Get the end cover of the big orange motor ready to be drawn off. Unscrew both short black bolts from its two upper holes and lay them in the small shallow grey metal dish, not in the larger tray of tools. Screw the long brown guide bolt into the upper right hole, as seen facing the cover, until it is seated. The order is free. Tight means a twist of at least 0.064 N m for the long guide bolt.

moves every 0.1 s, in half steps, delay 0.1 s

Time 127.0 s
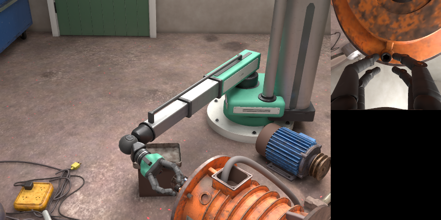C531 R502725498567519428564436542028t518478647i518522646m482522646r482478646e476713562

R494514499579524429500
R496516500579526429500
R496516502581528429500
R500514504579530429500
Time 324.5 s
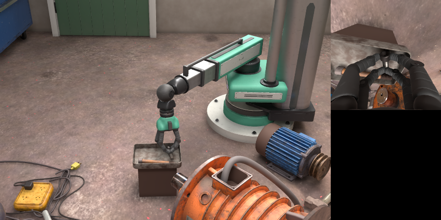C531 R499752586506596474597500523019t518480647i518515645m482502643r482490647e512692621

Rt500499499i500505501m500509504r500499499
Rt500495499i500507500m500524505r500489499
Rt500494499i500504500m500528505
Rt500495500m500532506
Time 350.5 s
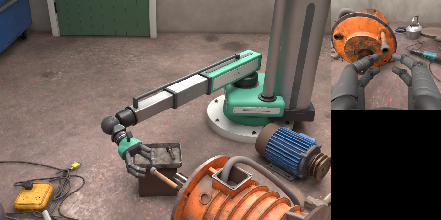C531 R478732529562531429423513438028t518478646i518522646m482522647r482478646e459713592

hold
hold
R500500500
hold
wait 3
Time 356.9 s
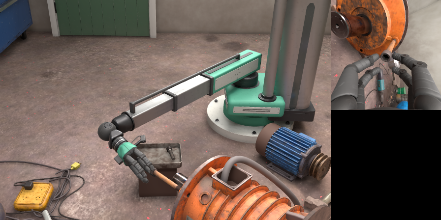C531 R479729520566527430499407464029t518478647i518522647m482522646r482478646e457713581

R506484499421474571500
R506486503421476571500
R509488505422478573500
R511490507422478575500
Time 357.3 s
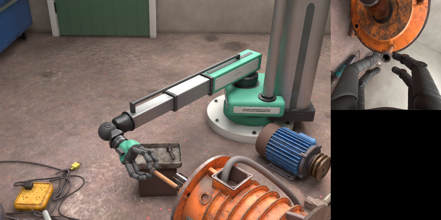C531 R480726520567521429552418525029t518478647i518522647m482522646r482478646e457713581

R511492509427480571500
R507494505455488543500
R502498502
hold
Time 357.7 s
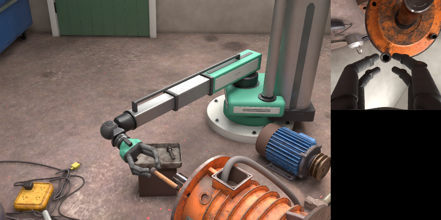C531 R482724521567518428573471561029t518478647i518522647m482522646r482478646e459713583

R500500500500500500500
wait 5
Rt500505500i500495500m500495500r500504500
hold
Rt500505500i500495500
Rt500505500i500498500m500495500r500504500
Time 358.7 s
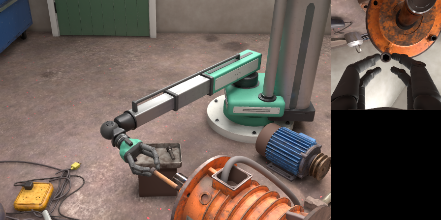C531 R482724521567518428573472562021t518482647i518519647m482518646r482481646e459713583

Rt500501500i500500499m500495500r500504501
hold
Rm500495500r500504500
Rt501502499m500499500
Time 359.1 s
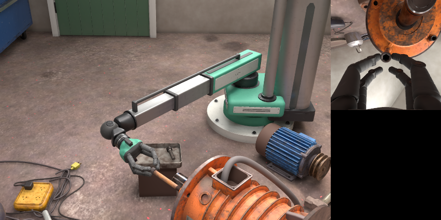C531 R482724521567518428573472562021t518483647i518520646m482513646r482485647e459713583

Rt501511496i500487496m500488495r500513494
Rt500520491i500474489m500477487r500525487
Rt500526487i500466482m500469481r500531481
Ri500467483m500475484r500525485
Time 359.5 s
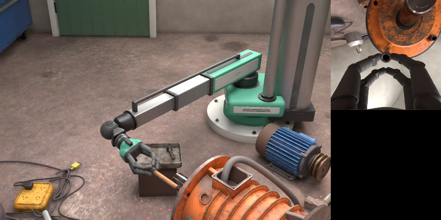C531 R482724521567518428573472562016t518485646i518517646m482505643r482494643e459713583

R498502498518504482500
R491504495549514452500m500475485
R489508491569520432500
R489510491576522427500
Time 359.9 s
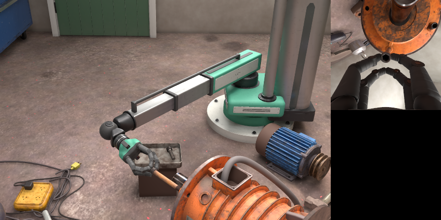C531 R481724521567519428566442547015t518485646i518516645m482505643r482495643e458713582

R491514493578524427500
R492518497580526427500
R494518501580526427500i500470485
R496518502581528429500
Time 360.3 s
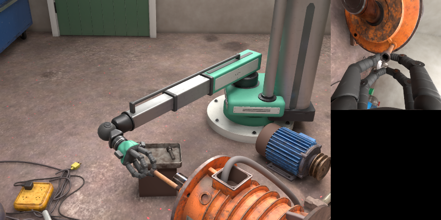C531 R480727520566523429524403490015t518484647i518515644m482505643r482495643e457713581

R501520506581530429500t501527486i500471486
R503518508579530429500
R505516509579532429500
R507514511578532427500t501525487i500475489m500478487r500521487
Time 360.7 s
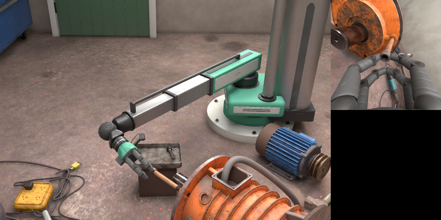C531 R480731521565529430466429439015t518484647i518515644m482505643r482495643e457713582

R510510513576534427500t500527486i500471487m500475485r500524486
R511506513574534425500r500524485
R511502511572534426500i500469485
R513500509572534424500
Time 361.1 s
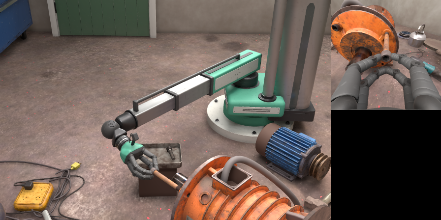C531 R482732524565531431427500432015t517486646i518517646m482505643r482495643e460713584

R513498507572534422500i499467483
R511494505572534422500
R510492503570534420500t502523488i499466481
R510492499570534420500
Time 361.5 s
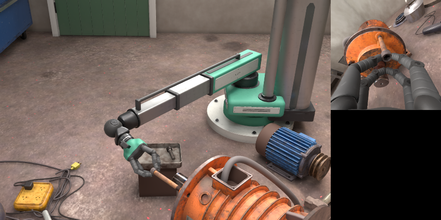C531 R485730526566529431437571469016t517487645i518518647m482505643r482495643e462713586

R508492497571532418500t502522489i499464480
R506490495571528418500i499465480
R501490492571526418500i499464480
R499490490571526418500
